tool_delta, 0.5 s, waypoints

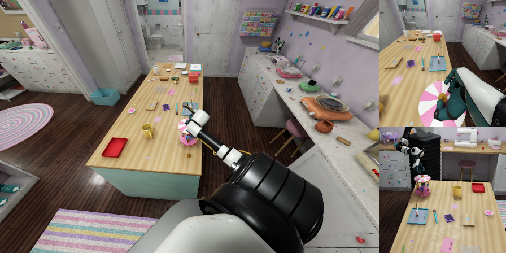R -9 589 621, -51 82 25, 43 0 90, 27, tips 16 17 106, 16 76 108, 6 44 74, -10 40 66, -22 39 60. Base. Head -44 47. Camera 803, 0 73 69, 100 0 0

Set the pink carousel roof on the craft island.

R491501513499501502501t500501500i500499500m500500500l500500500 B500500500
